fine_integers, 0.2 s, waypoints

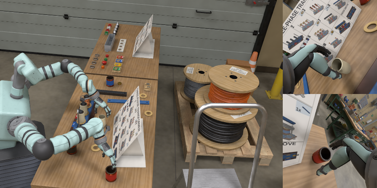R 505 -468 924, -1 1 -100, 34 -94 -1, 81, tips 13 -8 104, 18 86 105, 4 86 105. L 569 -74 915, 0 0 -100, -77 64 0, 69, tips 12 2 104, 18 -80 105, 3 -80 105. Base. Camera 235 -1467 2085, 32 75 -58, 93 -35 6
50474,-46773,92386,-30835,-5471,79,8060,1272,-789,10378,1785,8561,10515,351,8578,10502,56897,-7380,91515,-13303,28422,53,6894,1216,174,10446,1821,-7950,10528,326,-8009,10532,0,0,0

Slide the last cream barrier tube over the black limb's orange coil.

50933,-49247,91675,-30907,-5488,10,8060,1288,-810,10403,1782,8578,10510,356,8620,10493,56894,-7371,91531,-13303,28429,43,6902,1222,168,10448,1817,-7968,10525,330,-8027,10532,1,-4,-1
